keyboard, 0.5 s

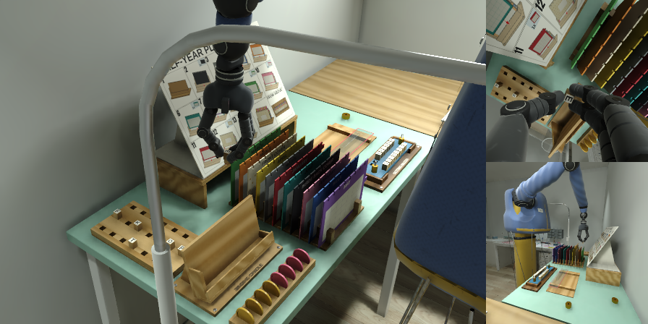R -40 649 1017, -5 100 -1, 99 5 -14, 6, tips 0 -15 176, 15 13 178, -15 14 178. Base. Camera 856, 0 56 83, 100 0 0

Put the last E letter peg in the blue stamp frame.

> d111 r5 w60 i1 e45 j1 x6
